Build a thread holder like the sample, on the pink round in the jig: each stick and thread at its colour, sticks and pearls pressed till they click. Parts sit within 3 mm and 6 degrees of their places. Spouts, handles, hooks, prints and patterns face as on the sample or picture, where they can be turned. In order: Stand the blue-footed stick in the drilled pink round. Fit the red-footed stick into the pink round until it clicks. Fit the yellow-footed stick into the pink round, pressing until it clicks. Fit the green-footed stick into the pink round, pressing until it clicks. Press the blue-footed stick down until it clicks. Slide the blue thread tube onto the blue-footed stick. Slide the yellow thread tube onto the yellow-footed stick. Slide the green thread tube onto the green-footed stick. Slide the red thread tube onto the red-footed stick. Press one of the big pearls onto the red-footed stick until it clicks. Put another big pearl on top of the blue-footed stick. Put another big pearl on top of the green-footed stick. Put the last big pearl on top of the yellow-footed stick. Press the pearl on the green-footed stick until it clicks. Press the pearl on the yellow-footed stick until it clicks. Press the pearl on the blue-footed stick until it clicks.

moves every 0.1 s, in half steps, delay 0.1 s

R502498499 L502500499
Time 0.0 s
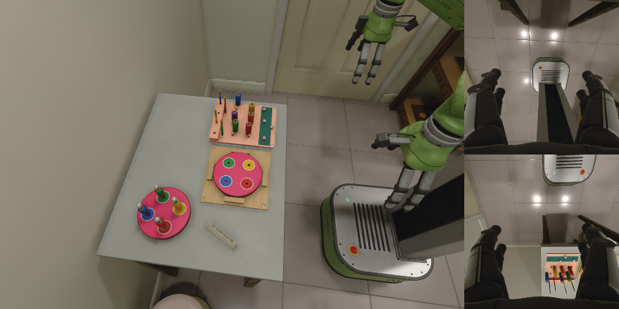C559 R593624404500600500489500401126t518426647i518574647m482574647r482426647e664583384 L587624313500600500511500599127t518574647i518426647m482426647r482574647e656581285

hold
Re497512500 Le500498500
hold
L503498500
hold
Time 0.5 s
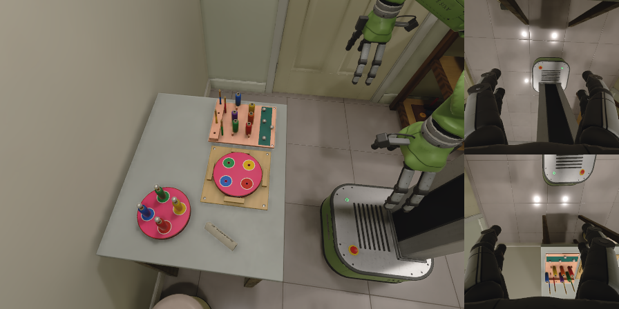C559 R593624404500600500489500401126t518426647i518574647m482574647r482426647e663585385 L587624313501600500511500599127t518574647i518426647m482426647r482574647e656581285

hold
hold
B504500500
B512500500
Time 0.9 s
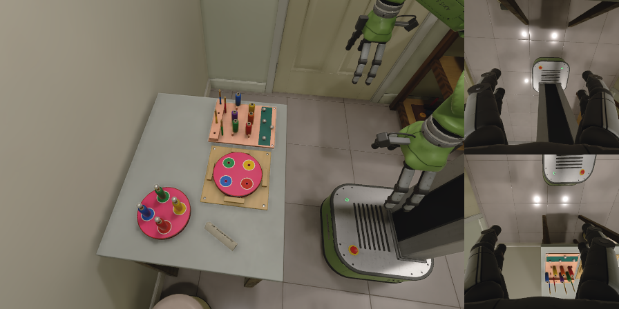C559 R593624404500600500489500401126t518426647i518574647m482574647r482426647e663585385 L587624313500600500511500599127t518574647i518426647m482426647r482574647e656581285

B523501500
B534501500
B543501500
B550501501
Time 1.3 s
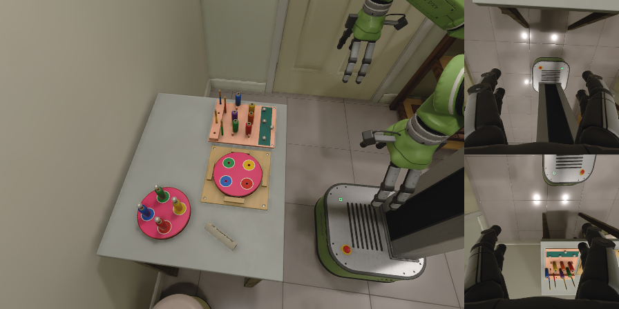C559 R580623405500600500489500401126t518426647i518574647m482574647r482426647e650585386 L575624314500600500511500599127t518574647i518426647m482426647r482574647e643581287

B554502501
B556502500
B555501500
B551501500
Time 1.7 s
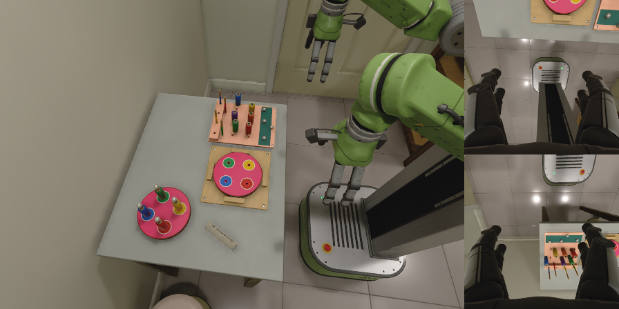C559 R558624407500600500489500401126t518426647i518574647m482574647r482426647e632585387 L553624315501600500511500599127t518574647i518426647m482426647r482574647e625581288

B544501501
B537501500
R507498500 B528501500
B518500500
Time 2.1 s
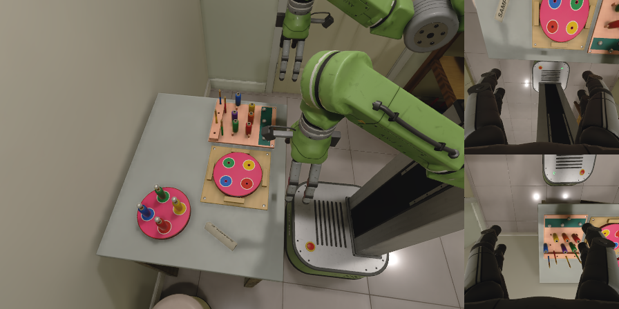C559 R539624409500600500489500401126t518426647i518574647m482574647r482426647e610585389 L533624317501600500511500599127t518574647i518426647m482426647r482574647e603581290

hold
hold
hold
hold
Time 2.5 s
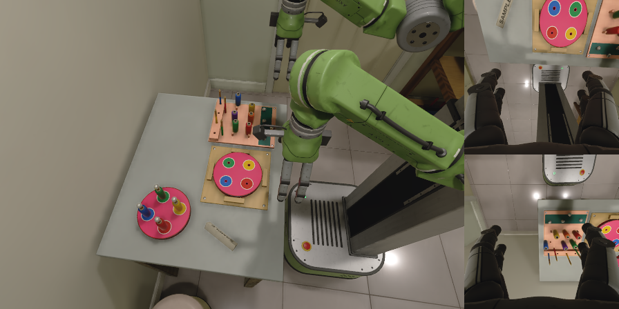C559 R538624409500600500489500401126t518426647i518574647m482574647r482426647e609585389 L532624317500600500511500599127t518574647i518426647m482426647r482574647e602581290

hold
hold
hold
hold
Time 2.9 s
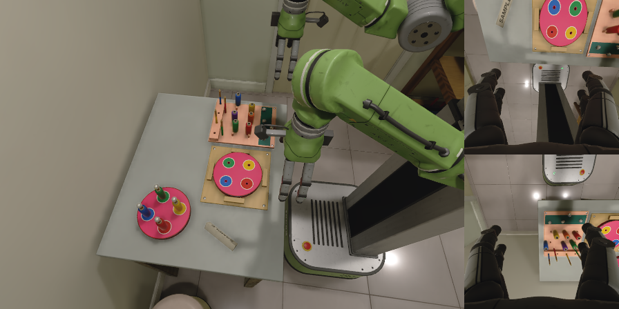C559 R537624409500600500489500401126t518426647i518574647m482574647r482426647e608585389 L532624317501600500511500599127t518574647i518426647m482426647r482574647e601581290

hold
hold
R504500499 L504500499
R502512499e498512501 L502512499e498512501
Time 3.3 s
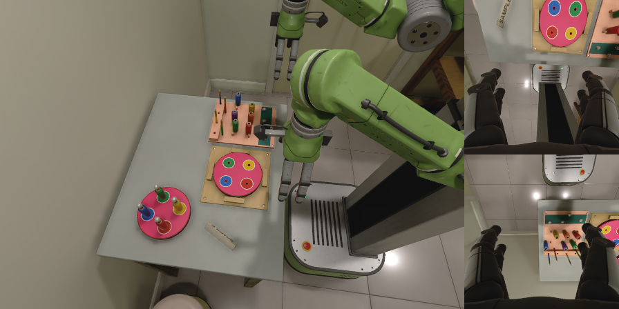C559 R538624409500600500489500401126t518426647i518574647m482574647r482426647e608585389 L532624317500600500511500599127t518574647i518426647m482426647r482574647e602581290

R500528500e498528501 L500528500e498528501
R500538500e500540500 L500540500e500540500
R500540500e498542501 L500540500e500542500
R502532499e500534500 L502532499e498534501
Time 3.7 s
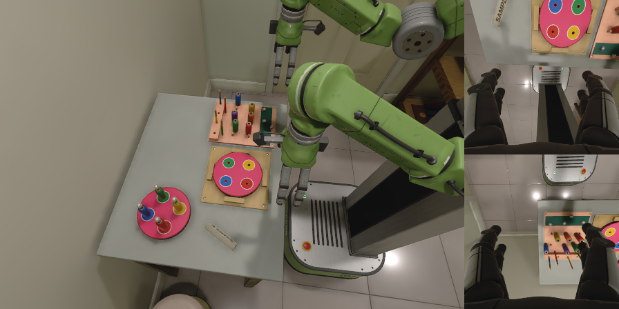C559 R537630409500600500489500401126t518426647i518574647m482574647r482426647e608590389 L532631317501600500511500599127t518574647i518426647m482426647r482574647e601586290

R502516499 L502516499e500520500
hold
hold
hold
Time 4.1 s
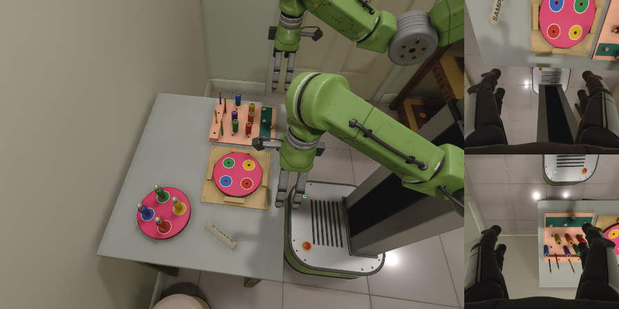C559 R537634409500600500489500401126t518426647i518574647m482574647r482426647e608595389 L532634317500600500511500599127t518574647i518426647m482426647r482574647e601591290

hold
R494500492500504500500 L481500484500496500500
R484500482500510500500 L458500466500490500500
R472502468500512500500e484486502 L442498446500484500500e479502505
R463502458500514500500 L436498428500482500500
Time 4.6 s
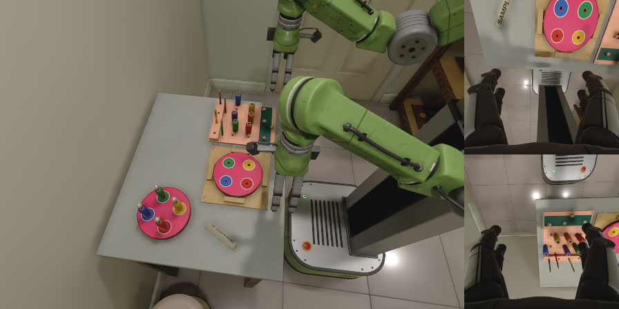C559 R535634406500600500485500401126t518426647i518574647m482574647r482426647e606593389 L526634312501600500506500600127t518574647i518426647m482426647r482574647e596590291

R458502451501514502500 L440500415500480500500
R458502451500514500500 L450500408498480501500
R457502450498514501500 L464498401498480501500
R460500450500516503500 L477498399498480501500
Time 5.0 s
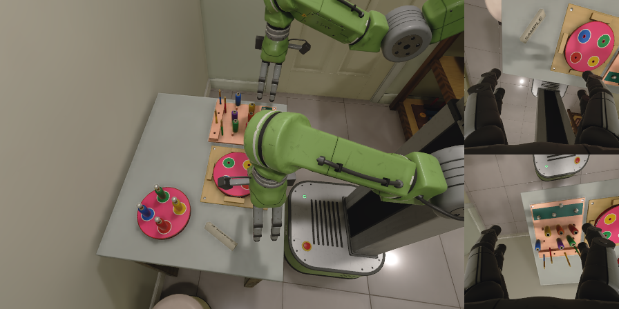C559 R527635397501600500476501403126t518426647i518574647m482574647r482426647e601592389 L515634297501600501493499600127t518574647i518426647m482426647r482574647e589589291

R464500457500514503500 L489498398498480501500
R470500465498514501500 L499498398498482501500
R480502475500512500500 L509500413498484501500
R486500483500512500500 L511498433498488501500
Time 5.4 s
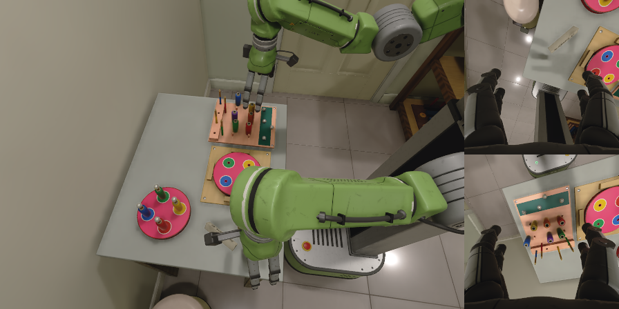C559 R518635387500600500464500407126t518426647i518574647m482574647r482426647e593590388 L511634273501600501477499597127t518574647i518426647m482426647r482574647e585588286

R494500492 L509498464497494500500
L505498489
hold
hold
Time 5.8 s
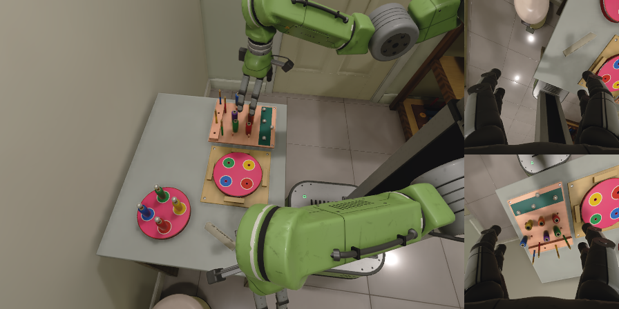C559 R516635386500600500461501408126t518426647i518574647m482574647r482426647e592590387 L512634266501600500473500596127t518574647i518426647m482426647r482574647e585588285

hold
hold
R503498500 L503498500
hold
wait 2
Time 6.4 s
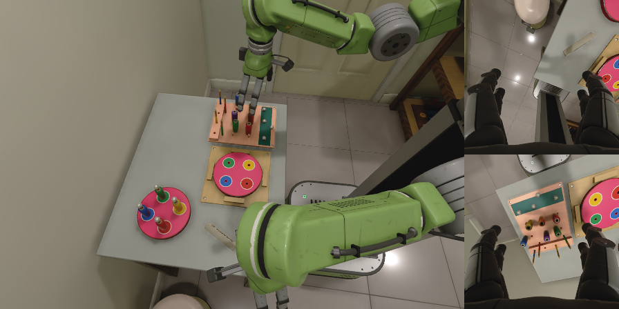C559 R517635386500600500461500408126t518426647i518574647m482574647r482426647e592590387 L513634266501600500473500596127t518574647i518426647m482426647r482574647e585588285

hold
R503498500
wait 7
R482504516t500505500i500495500m500495500r500505500
R459510532498498501500t500511500i500489500m500489500r500511500
R438514547t500511500i500489500m500489500r500511500
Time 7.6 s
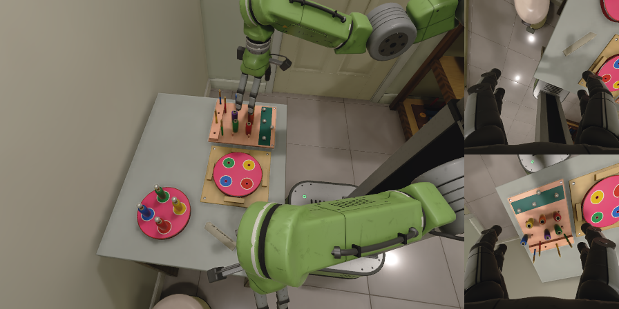C559 R514636388500600500461500408125t518429647i518570647m482570647r482430647e590590388 L513634266501600500473500596127t518574647i518426647m482426647r482574647e585588285

R423518554501498502500t500509499i500489499m500489499r500511499
R417522559501498502500t500507500i500489500m500489500r500511500
R420526560t500505500i500489500m500489500r500511500
R426532555500496503500t500506500i500488500m500488500r500512500e429496524
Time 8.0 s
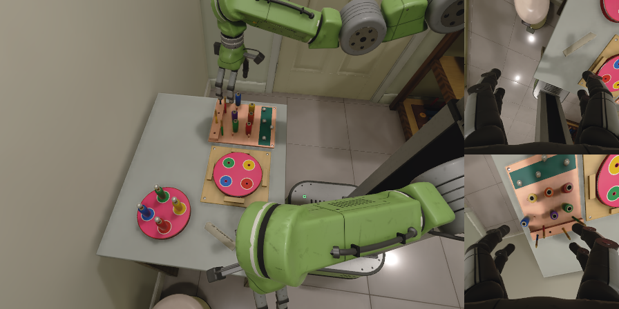C559 R497641399501600500462500407097t518442647i518556647m482556647r482444647e575588391 L512634266501600500473500596127t518574647i518426647m482426647r482574647e585588285

R434538549t500507500i500489498m500489498r500511498
R456540534t500508500i500489493m500489493r500511493
R476532517502498503500t500508500i500487487m500487487r500513487
R495522506t500509497i500488486m500488486r500512486
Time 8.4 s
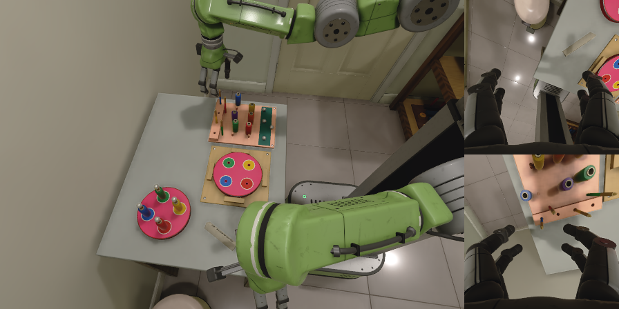C559 R485649408501600499464500407074t518451647i518540642m482540642r482460642e562587396 L512634266501600500473500596127t518574647i518426647m482426647r482574647e585589285

Rt500509494i500489491m500489491r500511491
Rt500509491i500490496m500490496r500510496
R502498499t500510488i500491499m500491499r500509499
Rt500511489i500494499m500494499r500506499
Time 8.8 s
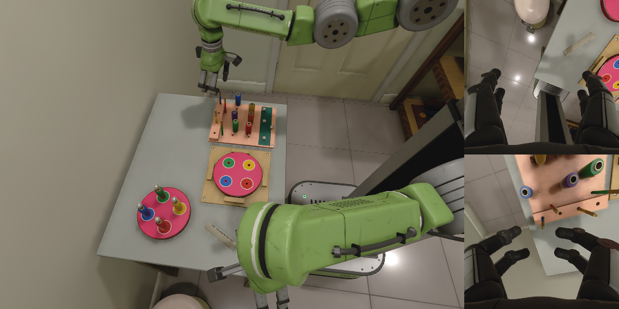C559 R485651409500600500465500406047t518463639i518526631m482526631r482474631e561587396 L513634266501600500473500596127t518574647i518426647m482426647r482574647e585589285

Rt500509494i500496500m500496500r500504500
Rt500507498i500498500m500498500r500502500
R500498500t500505500
Rt500505500
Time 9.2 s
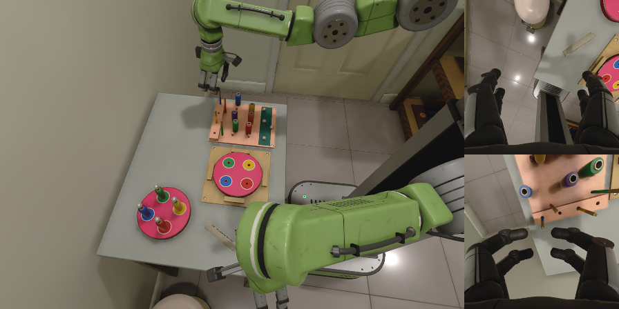C559 R484651409500600500465500406030t518475631i518521631m482521631r482479631e561587396 L512634266501600500473500596127t518574647i518426647m482426647r482574647e585589285

R502498499t500504499i500498499m500498499r500502499
Rt500505498i500494497m500494497r500506497
Rt500501500i500501500m500501500r500499500
R502508499i500502501m500502501r500498501
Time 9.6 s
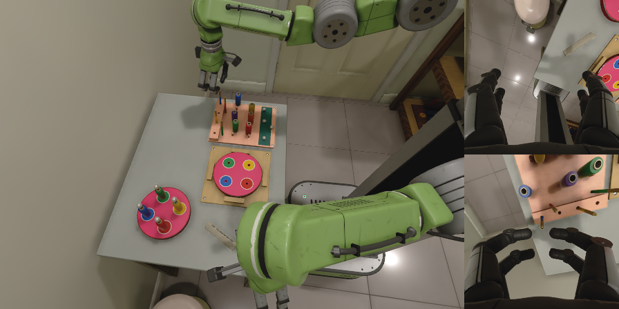C559 R484651408500600500465500406022t518480630i518518629m482518629r482482629e561587396 L513634266501600500473500596127t518574647i518426647m482426647r482574647e585589285

R500526497
R500538497
R502538499
R502526499
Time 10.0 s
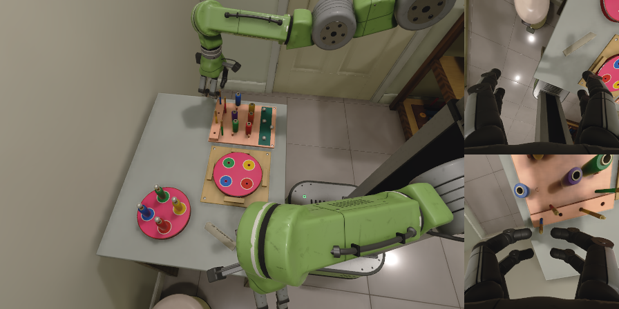C559 R484658408500600500465500406026t518479631i518521631m482521631r482479631e560589396 L512634266501600500473500596127t518574647i518426647m482426647r482574647e585589285

R503512500
hold
hold
hold
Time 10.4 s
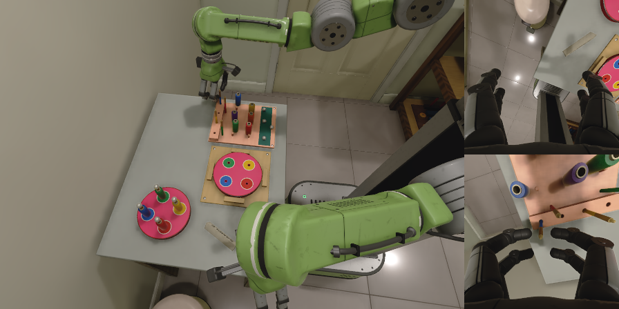C559 R484659408500600500465500406026t518479631i518521631m482521631r482479631e560589396 L512634266501600500473500596127t518574647i518426647m482426647r482574647e585589285

hold
Rt500504500i500497500m500497500r500503500
R500498500t500506500i500495500m500495500r500505500
Ri500495500m500495500r500505500
Rt500503500i500495500m500495500r500505500
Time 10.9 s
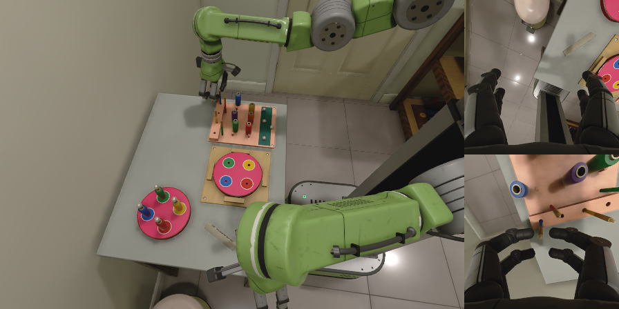C559 R484659408500600500465500406018t518483631i518518631m482518631r482482631e560589396 L512634266501600500473500596127t518574647i518426647m482426647r482574647e585589285

Rt500502500i500495500m500495500r500505500
Rt500503500i500495500m500495500r500505500
Rt500503500i500495500m500495500r500505500
Rt500504500i500495500m500495500r500505500
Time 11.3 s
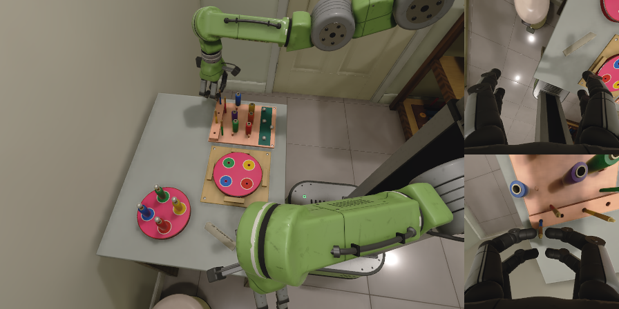C559 R484659408500600500465500406009t518487631i518512631m482512631r482488631e560589396 L512634266501600500473500596127t518574647i518426647m482426647r482574647e585589285

Rt500504500i500495500m500495500r500505500
R503496500t500504500i500495500m500495500r500505500
R503478500t500502498i500495497m500495497r500505497
R503454500t500509492i500484488m500486489r500514489
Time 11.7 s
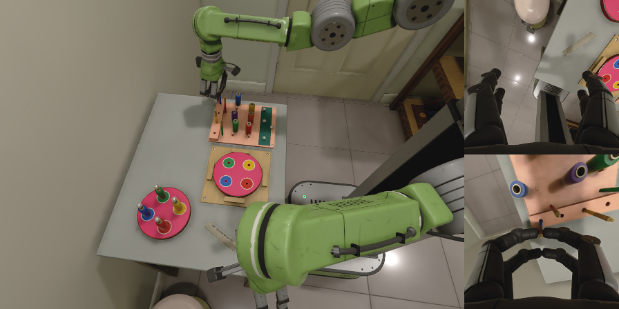C559 R484658408500600500465500406002t518490631i518508632m482507631r482493631e560589396 L512634266501600500473500596127t518574647i518426647m482426647r482574647e585589285

R502428496t500516487i500476479m500478481r500522481
R502412489t500517487i500474479m500476480r500524480
R505406472t500518487i500473478m500475479r500525479
R507412451
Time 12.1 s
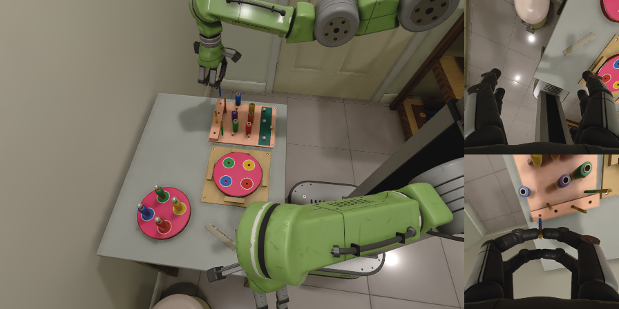C559 R484643406499600500465500406001t518491630i518507630m482505629r482495629e561586396 L513634266501600500473500596127t518574647i518426647m482426647r482574647e585589285

R507436424m500476481r500525481
R509464405
R511492394
R511510391
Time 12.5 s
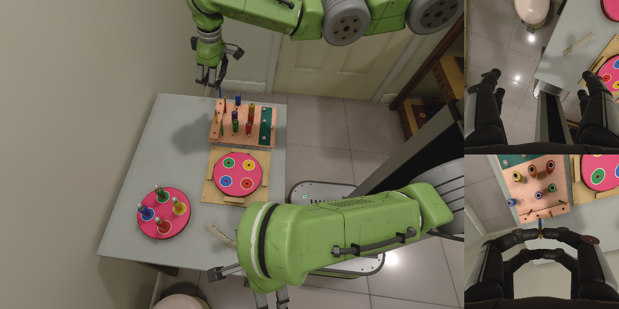C559 R485632390499600501465500406001t518491630i518507630m482505629r482495629e562581390 L513634266501600500473500596127t518574647i518426647m482426647r482574647e585589285

R512520393
R512522396
R510522397
R509520395
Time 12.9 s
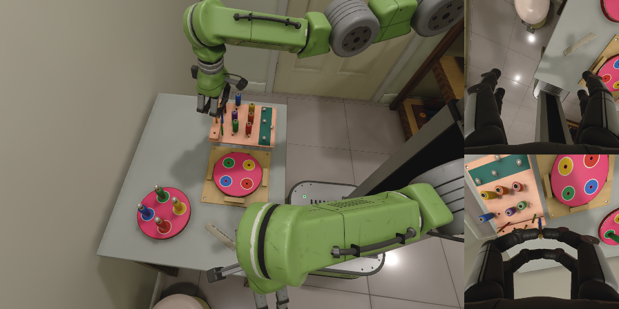C559 R487637364500600501465501406001t518491630i518507630m482505629r482495629e563581378 L512634266501600500473500596127t518574647i518426647m482426647r482574647e585589285

R511522394
R512522396
R510526400
R510528410
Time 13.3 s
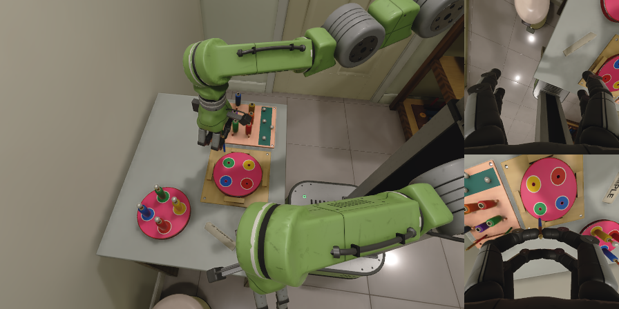C559 R489641344500600501465501406001t518491630i518507630m482505629r482495629e562581371 L512634266501600500473500596127t518574647i518426647m482426647r482574647e585589285

R509528433
R505524459
R503514483
hold
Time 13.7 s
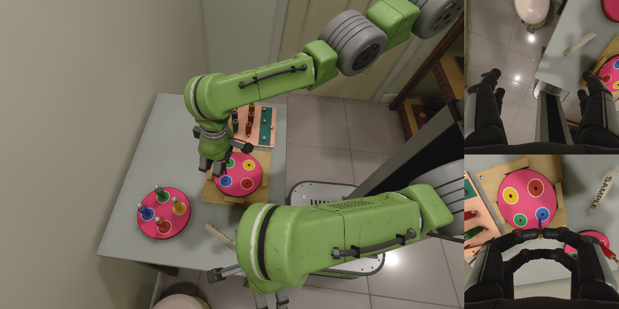C559 R490647331500600501465501406001t518491630i518507630m482505629r482495629e560580364 L512634266501600500473500596127t518574647i518426647m482426647r482574647e585589285

hold
hold
R503498500
hold
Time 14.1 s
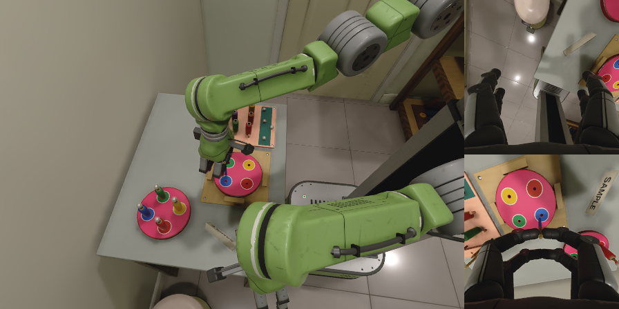C559 R490647331500600500465500406001t518491630i518507630m482505629r482495629e560580364 L513634266501600500473500596127t518574647i518426647m482426647r482574647e585589285

hold
R504498502
hold
hold
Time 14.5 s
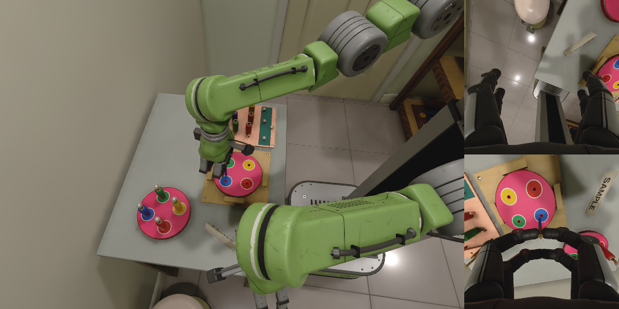C559 R490647331500600500465500406001t518491630i518507630m482505629r482495629e560580364 L512634266501600500473500596127t518574647i518426647m482426647r482574647e585589285

hold
R502506503497500502500
R501514502495500503500
R501520502495500503500
R501520502495500503500
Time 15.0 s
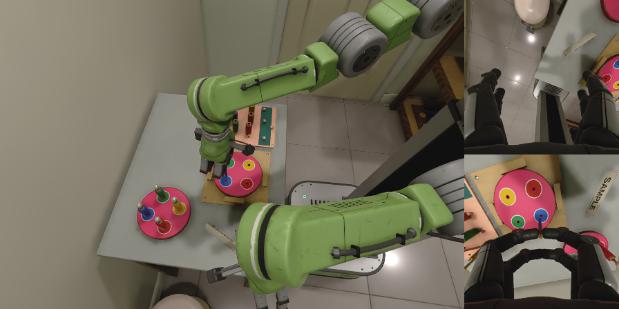C559 R490649331499600498465498406001t518491630i518507630m482505629r482495629e561581364 L512634266501600500473500596127t518574647i518426647m482426647r482574647e585589285

R502518503
R501514502
R503508500498500501500
R503502500
